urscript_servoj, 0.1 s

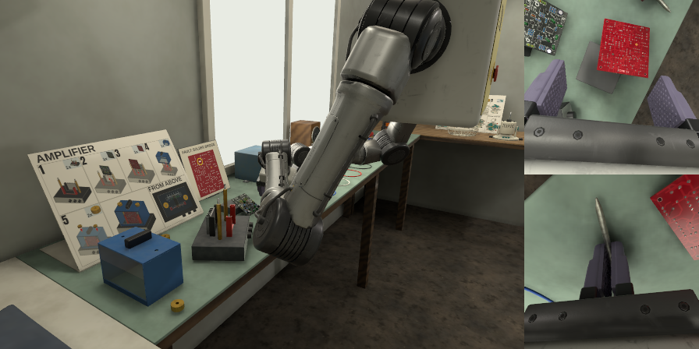R joints 20 27 -50 100 32 -92 70, 403 -146 762, 0 0 -100, 34 94 0, 5. L joints 17 23 -51 115 33 -73 160, 389 9 851, 24 -50 -84, -96 -24 -13, 94. Torso joints 406. Base. Camera -113 850 1209, 53 -79 -29, -83 -56 0
servoj([0.3519, 0.4688, -0.8814, 1.7504, 0.5664, -1.6137, 1.2132]) # right
rq_move(241) # right
servoj([0.2991, 0.3981, -0.8843, 2.0040, 0.5728, -1.2778, 2.7849]) # left
rq_move(0) # left
set_torso([0.406])
set_base([0.000, 0.000, 0.0000])

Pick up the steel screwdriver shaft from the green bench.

servoj([0.3607, 0.4803, -0.8676, 1.8004, 0.5832, -1.6610, 1.2272]) # right
rq_move(254) # right
servoj([0.3005, 0.3967, -0.8842, 2.0037, 0.5730, -1.2789, 2.7853]) # left
set_base([0.000, 0.000, -0.0001])
